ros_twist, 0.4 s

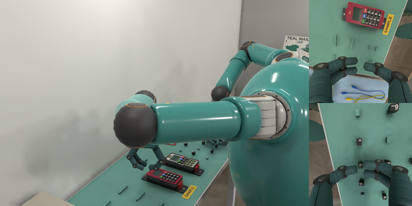R 277 -212 816, 0 1 -100, 100 -2 0, 12, tips 0 -15 129, 12 14 130, -12 14 130. L 347 249 940, -1 0 -100, -99 -14 1, 12, tips 0 15 130, 12 -14 130, -12 -14 130. Base. Camera -147 1015 1555, 48 -79 -39, -86 -51 -2

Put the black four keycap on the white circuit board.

right_twist: {linear: {x: 0.000, y: -0.001, z: -0.003}, angular: {x: 0.00, y: 0.00, z: 0.00}}
right_gripper: {position: 0.005}
right_thumb: {thumb_x: 0.000, thumb_y: 0.011, thumb_z: 0.000}
right_index: {index_x: 0.000, index_y: -0.012, index_z: 0.000}
right_middle: {middle_x: 0.000, middle_y: -0.013, middle_z: 0.000}
left_twist: {linear: {x: 0.000, y: 0.000, z: 0.000}, angular: {x: 0.00, y: 0.00, z: 0.00}}
left_gripper: {position: 0.011}
left_thumb: {thumb_x: 0.000, thumb_y: 0.000, thumb_z: 0.000}
left_index: {index_x: 0.000, index_y: 0.000, index_z: 0.000}
left_middle: {middle_x: 0.000, middle_y: 0.000, middle_z: 0.000}
cmd_vel: {linear: {x: 0.000, y: 0.000}, angular: {z: 0.000}}
